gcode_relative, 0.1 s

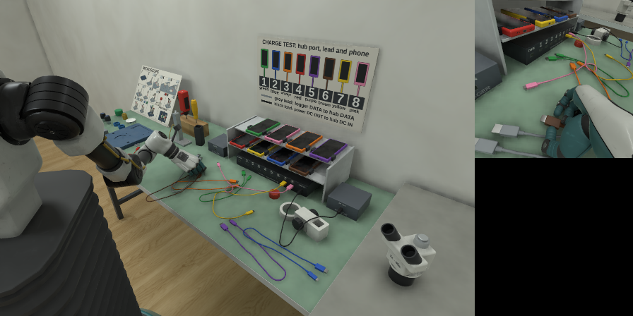R 515 -403 747, 35 -28 -90, -62 -78 0, 10, tips 18 29 106, 18 65 108, 6 43 74, -10 40 66, -21 39 60. Base. Camera -536 -470 1442, 85 -9 -52, -13 -99 -4

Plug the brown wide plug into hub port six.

G91 G1 X0.0 Y0.0 Z0.0 A0.0 B0.0 C0.0 S10.9
